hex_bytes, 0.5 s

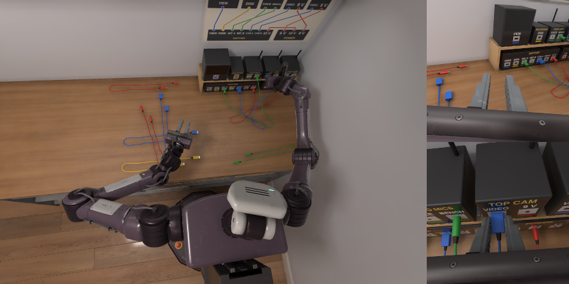R 429 991 720, -9 71 70, 99 0 13, 19. L -10 962 420, 25 21 95, 97 0 -26, 21. Base. Camera 1149, 12 94 32, 99 -12 0

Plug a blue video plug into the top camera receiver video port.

8007FF7F97F97FB807BAE8028007F9800800800D017FB8027FE
